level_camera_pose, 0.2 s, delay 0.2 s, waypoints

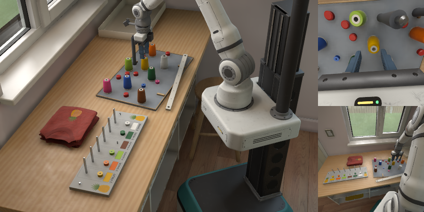R -94 1075 1862, 0 100 0, 37 0 93, 45. Base. Camera 1176, -1 60 80, 100 2 0
R477769715500600500537500593045 B500500500

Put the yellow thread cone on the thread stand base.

R477770717500600500537500593045
